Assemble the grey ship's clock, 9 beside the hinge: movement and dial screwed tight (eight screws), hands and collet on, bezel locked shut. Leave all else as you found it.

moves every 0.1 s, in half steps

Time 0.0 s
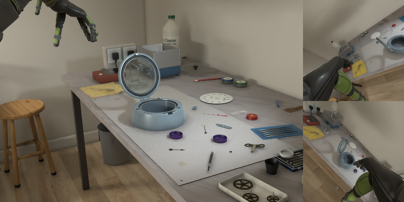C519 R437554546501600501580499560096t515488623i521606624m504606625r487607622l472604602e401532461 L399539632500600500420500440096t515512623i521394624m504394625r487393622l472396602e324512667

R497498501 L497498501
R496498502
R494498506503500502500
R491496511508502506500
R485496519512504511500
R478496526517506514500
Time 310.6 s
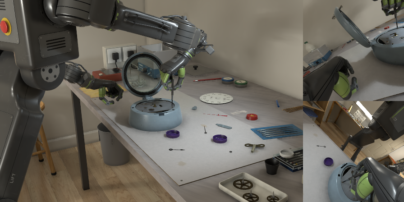C519 R515611582487599498419488443000t518535606i519553608m506545562r490543556l478542551e518551532 L458636625537593499421531447003t517466607i518440607m506457574r490460566l479461559e353568631

R501500498500564500500e521508447
R502500497500576500500t501506497m500500501
R499500497502578501500t501508496i502493496
R499500497502578501500t501509495i502492495
R499500497500578500500t501510495i501491494e517500410
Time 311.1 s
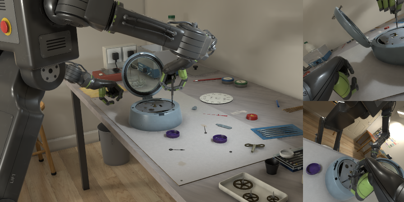C519 R515611582488599506401488505000t518536606i521553608m506545563r490543556l478542551e524554512 L458636624537593499421531447003t517466607i518440607m506457574r490460566l479461559e353568631

R499500497500580500500t501511494i500489493
R499500497500578500500t502512494
R499500497501578498500i499488493
R499500497503578499500
R499500497502578501500i502488492
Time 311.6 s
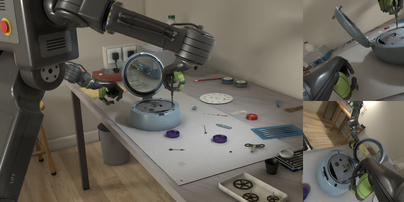C519 R516611582496599513429488570000t518536606i519553608m506545563r490543556l478542551e526552489 L458636625537593499421531447003t517466607i518440607m506457574r490460566l479461559e353568631

R499502497500574500500
R498502499500568500500
R497502498500562500500e494498472
R494502498500560500500e485526476
R497502498501562498500e473554479
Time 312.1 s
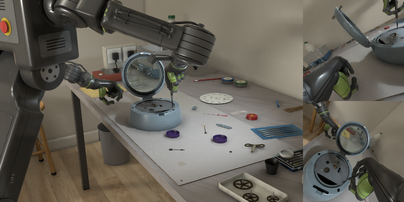C519 R516611582503599513484488598000t518536606i521553608m506545563r490543556l478542551e524551479 L458636625537593499421531447003t517466607i518440607m506457574r490460566l479461559e353568631

R498502499499568497500
R501502498498574499500
R501502498499576497500
R501500498499578497500
R501500498498580499500
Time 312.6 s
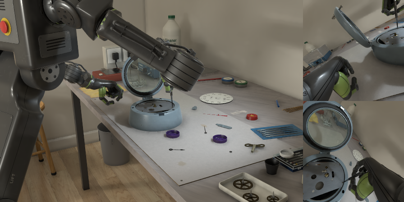C519 R516611582511599508549488586000t518536606i521553608m506545563r490543556l478542551e516567482 L458636625537593499421531447003t517466607i518440607m506457574r490460566l479461559e353568631

R500500500498580499500
R498500499498580496500
R498500496497580498500
R498500496498574499500
R498500499498546499500
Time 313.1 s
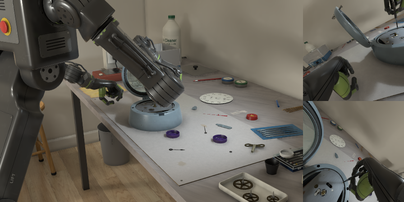C519 R516611581513599500594487533000t518536606i521553608m506545563r490543556l478542551e505583500 L458636625537593499421531447003t517466607i518440607m506457574r490460566l479461559e353568631

hold
R501500496
Rt502509496i500492495
Rt502507497i500493496m500500499
Rt502506497i500494496
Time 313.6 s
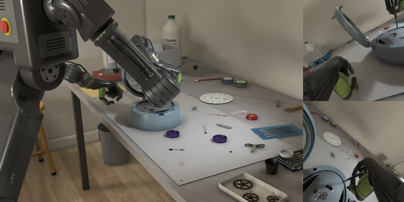C519 R516611581514599498596487526000t518536606i520553608m506545563r490543556l478542551e504584503 L458636625537593499421531447003t517466607i518440607m506457574r490460566l479461559e353568631

Rt502508497i501493496
Rt501510496i501491495
R498496499t502511495i502490494m500500501
R498492499500494500500t502512494i502489493
R501492498500458500500t502511494i502490494
